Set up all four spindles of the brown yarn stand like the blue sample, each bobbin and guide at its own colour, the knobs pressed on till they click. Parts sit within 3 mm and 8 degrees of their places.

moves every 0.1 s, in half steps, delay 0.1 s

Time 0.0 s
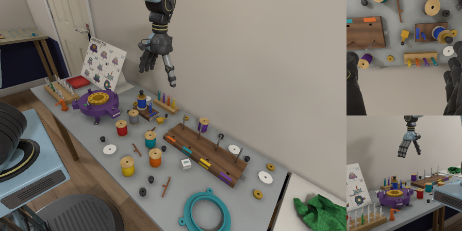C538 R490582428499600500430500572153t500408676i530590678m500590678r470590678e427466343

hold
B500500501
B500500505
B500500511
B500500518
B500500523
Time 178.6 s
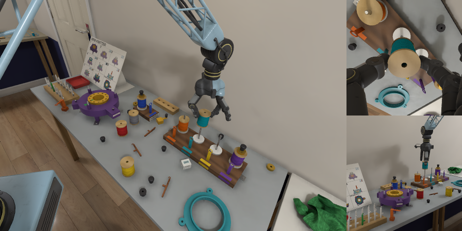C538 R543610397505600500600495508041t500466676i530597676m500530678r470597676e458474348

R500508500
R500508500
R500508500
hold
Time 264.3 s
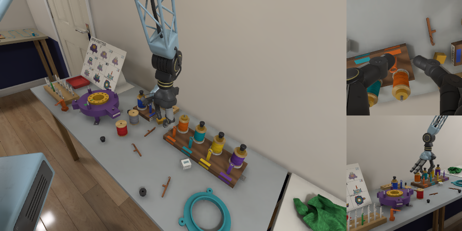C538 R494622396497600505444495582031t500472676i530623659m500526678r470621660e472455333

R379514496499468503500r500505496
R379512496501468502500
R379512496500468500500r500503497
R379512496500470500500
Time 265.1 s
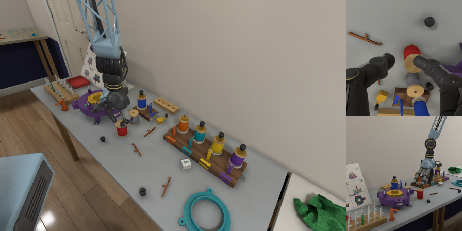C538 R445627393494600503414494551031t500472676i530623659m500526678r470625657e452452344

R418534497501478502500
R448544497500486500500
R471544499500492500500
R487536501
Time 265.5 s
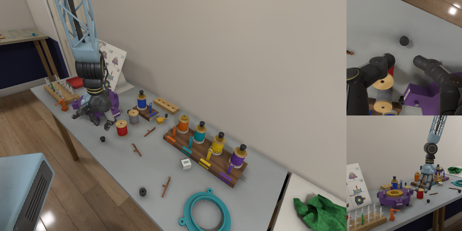C538 R428633393494600502407493536031t500472676i530623659m500526678r470625657e442455353

R497522499
R500510500
hold
hold
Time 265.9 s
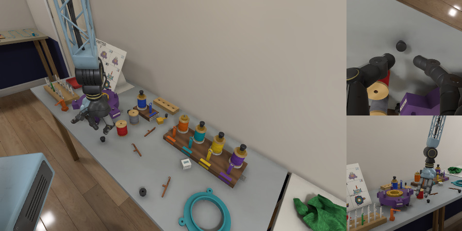C538 R426639393493600502407493535031t500472676i530623659m500526678r470625657e441459357

hold
R501504497
R501510494
R502522492
R502532492
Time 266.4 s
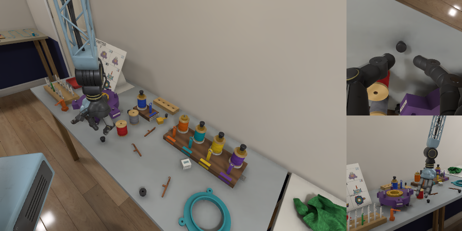C538 R426640392493600502407493535031t500472676i530623659m500526678r470625657e441460359

R500538493
R501536497
R500532500
R500526500
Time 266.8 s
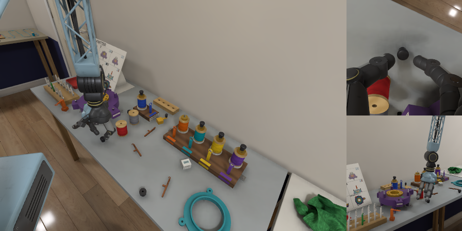C538 R426647391493600502407493535031t500472676i530623659m500526678r470625657e439466365

R499516498
R501510497
R502504499
hold
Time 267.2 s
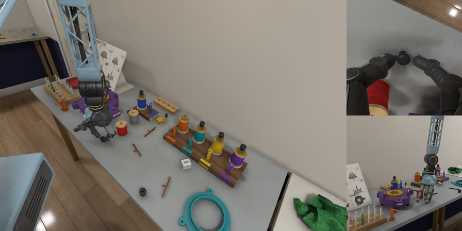C538 R426651391493600502407493535031t500472676i530623659m500526678r470625657e439468367

hold
hold
R499500498498500501500t500503500i500502498m500496500
R497502499t500505500m500495500
Rm500495500
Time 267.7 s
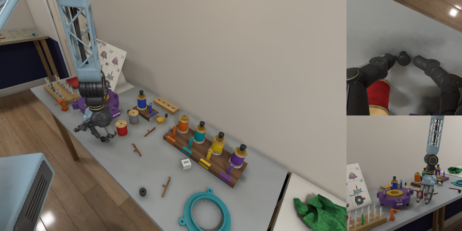C538 R426651391493600502407493535030t500472676i530623659m500525678r470625657e439468367

Rt500505500m500494500
Rt500505500m500495500
Rm500494500
Rt500502499i500502498m500495498r500499501
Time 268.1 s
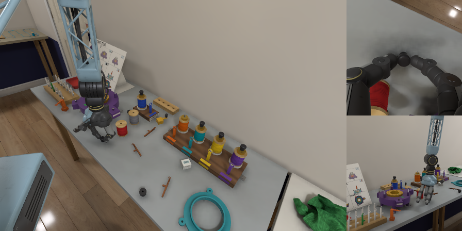C538 R426651391493600501407493535019t500478676i530622660m500520679r470625657e440468367

Rt500504498i500499500m500491496r500494505
Rt500507497i500495504m500487494r500493506
Rt500508497i500493506m500488495r500493506
Rt500509497i500494505m500488496r500492506
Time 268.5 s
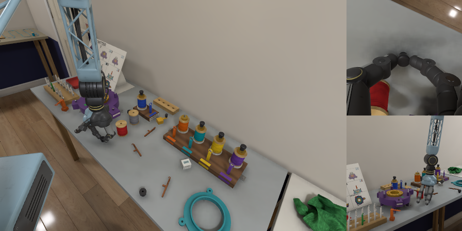C538 R426651391493600501407493535017t500477676i530616665m500518678r470620661e440468367

Ri500495503r500492506
R500498500i500495503r500492506
R502488499r500492505
R503472501r500492505
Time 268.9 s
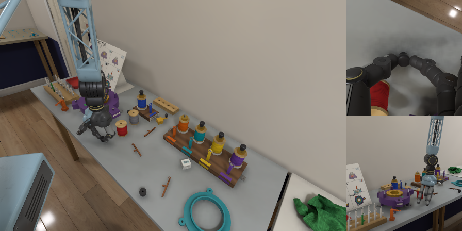C538 R426650391493600501407493535017t500478676i530604673m500518678r470610669e440467366

R513448501i500504497r500492505
R527428505r500492505
R557424511e553448426
R586432519e567462430
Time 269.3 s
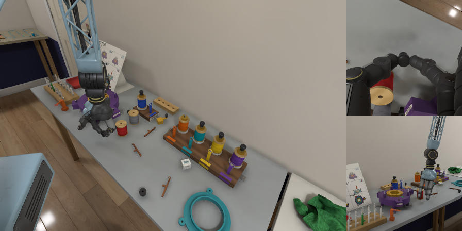C538 R432638392493600502407493535017t500478676i530602674m500518678r470600674e446458355

R606450525
R613464526500500500500
R616472526
R619474527
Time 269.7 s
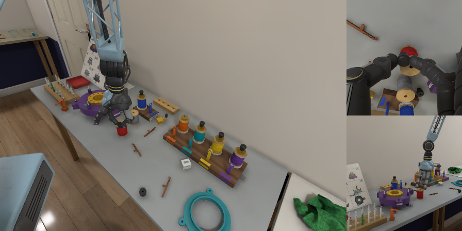C538 R454629397493600502407493535017t500478676i530602674m500518678r470599675e461456344

R619474527
R619474527
R617474528
R617476528
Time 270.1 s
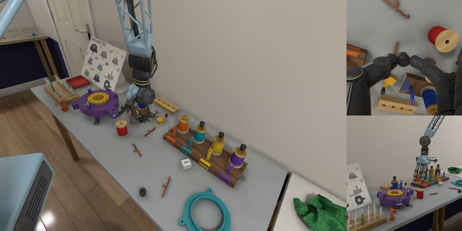C538 R475624402493600501407493535017t500478676i530602674m500518678r470599675e471457338

R617474528501500497500
R616474526
R615474525
R613476526
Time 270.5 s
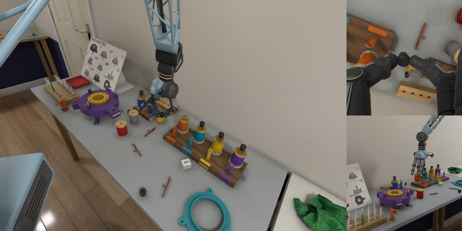C538 R499619408493600502407493535017t500478676i530602674m500518678r470599675e482461333

R602478523
R587482521
R569492516
R552502512
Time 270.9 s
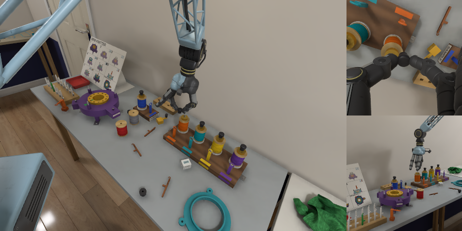C538 R520615412493600502407493535017t500478676i530602674m500518678r470599675e491468331

R530512507
R511514502
R500510500
hold
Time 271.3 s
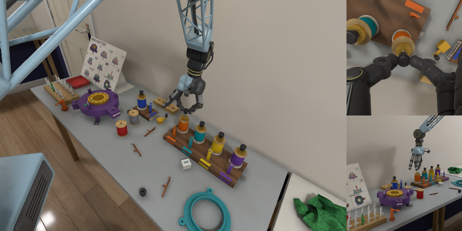C538 R524617413494600502407493535017t500478676i530602674m500518678r470599675e493471332

R498500501502500499500
hold
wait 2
R499504498
R497508499497500499500
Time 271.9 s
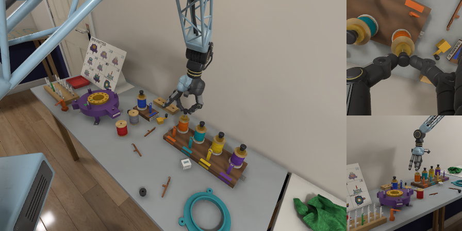C538 R524617413494600502407494535017t500478676i530602674m500518678r470599675e493471332

R497510499
R498508501
R500508500
R500508500
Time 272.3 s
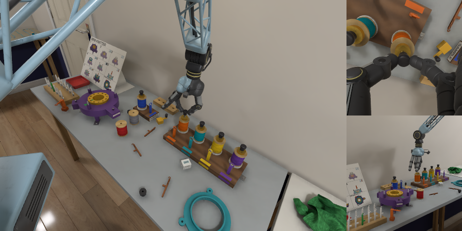C538 R524619413494600501407494535017t500478676i530602674m500518678r470599675e493472333

R500508500
R500508500
hold
hold
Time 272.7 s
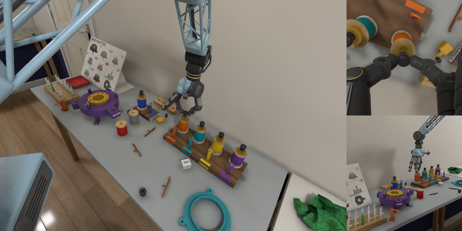C538 R524621413494600501407494535017t500478676i530602674m500518678r470599675e494473334

hold
hold
R499502498502500499500t500517493i500509494m500475489r500503498
R499504498504500500500t500529486m500459477r500504497
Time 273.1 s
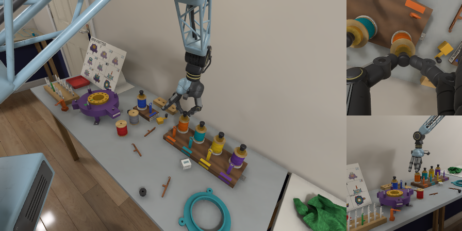C538 R524621413494600501407494535017t500478676i530602674m500518678r470599675e494473334

R501506497504500500500t500536481i500508495m500450467r500502498
R502510499t500535481i500505497r500498500
R499518498i500503498m500450467r500495502
R499524498r500495503
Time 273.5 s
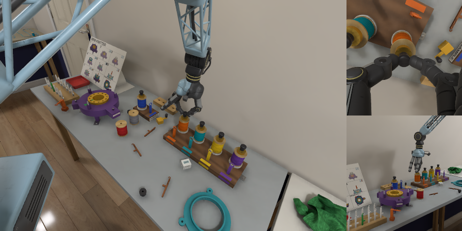C538 R524622413495600504407494535015t500480675i530609670m500518678r470600674e494473333

R497526499i500499500r500496502
R497528499
Ri500498501m500449466
Ri500494503
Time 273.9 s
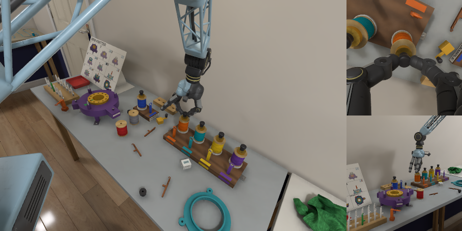C538 R524623413495600504407494535015t500481674i530607670m500518677r470595676e494473333

hold
Rt500533483i500494503
R497524499i500494503
R497516499
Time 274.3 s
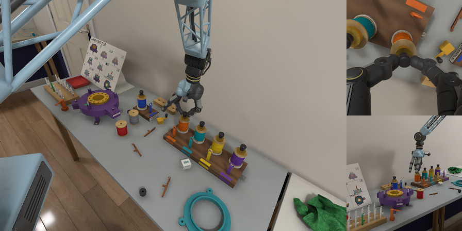C538 R524623413495600504407494535015t500481674i530600674m500518677r470595676e494473333

R497508499i500495502
R497502499
R497496499
hold
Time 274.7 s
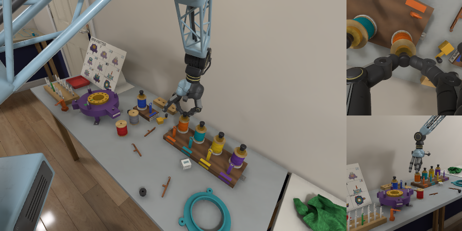C538 R524622413495600504407494535015t500480674i530596676m500518677r470595676e494473333

R498496501
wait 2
Rt500518493m500472487
R499498498t500501500m500499500
R499500498t500499500m500501500
hold
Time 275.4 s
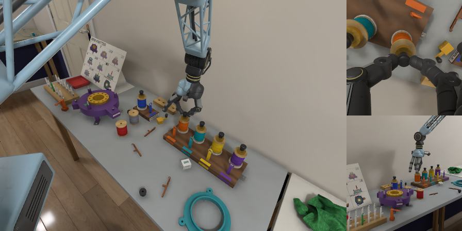C538 R524622413495600503407494535017t500478675i530595676m500519678r470595676e494472333

Rt500500499m500500499
Rt500500499
Rt500496500i500502499m500504500r500502499
R500500500t500490500i500515492m500510500r500515492
R500490500t500484500i500520489m500514500r500517491
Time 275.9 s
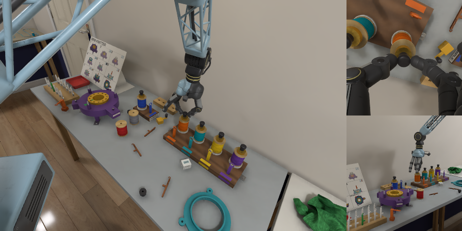C538 R524622413495600503407494535023t500476675i530596675m500522677r470596676e494472333

R500476500t500485500i500520488m500514500r500516490
R498450497t500487501i500515489m500512501r500515489
R492432491t500489501i500510492m500511501r500513490
R474424469t500488500i500507494m500511500r500509493
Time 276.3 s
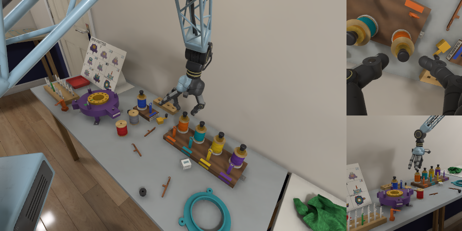C538 R524615413495600504407494535055t500460676i530619662m500537678r470616663e493470331

R452430443t500488500m500512500r500506496
R441436426t500487500m500512500
R442440423t500487500m500512500
R447448432t500488500m500511500
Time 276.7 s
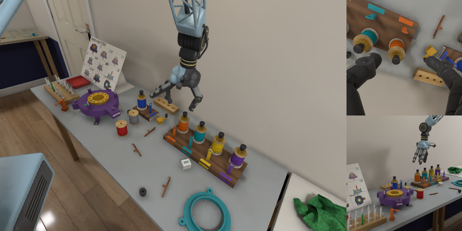C538 R513600400495600504406494535085t500445676i530624657m500553678r470625657e481452318

R454454442t500493500
R463464452
R470472464
R481482477
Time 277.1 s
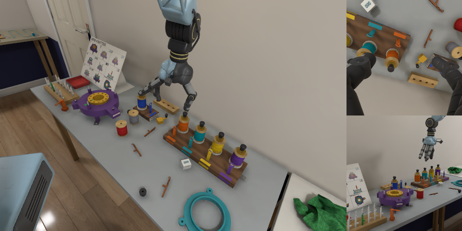C538 R505592389495600504407494535099t500438676i530624657m500560678r470624657e472443309

R489490486
R496496493
hold
hold
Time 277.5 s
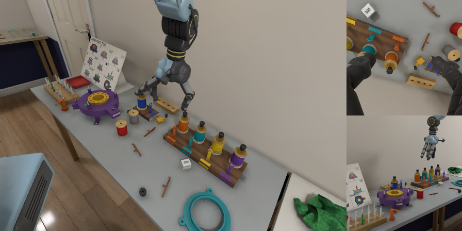C538 R504590387495600504407494535099t500438676i530624657m500560678r470624657e471442308

hold
hold
hold
hold
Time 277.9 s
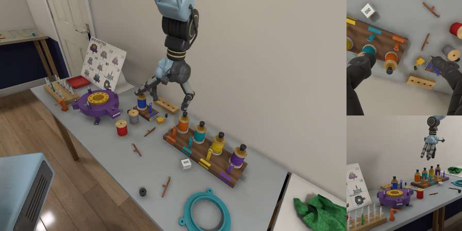C538 R504590387495600504407494535099t500438676i530624657m500560678r470624657e471442308

hold
hold
hold
hold
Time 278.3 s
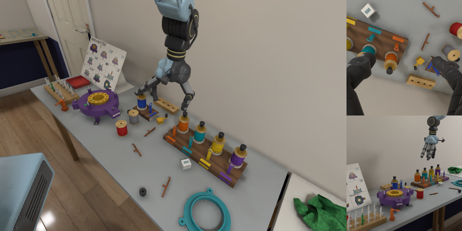C538 R504590387495600504407494535099t500438676i530624657m500560678r470624657e471442308

done
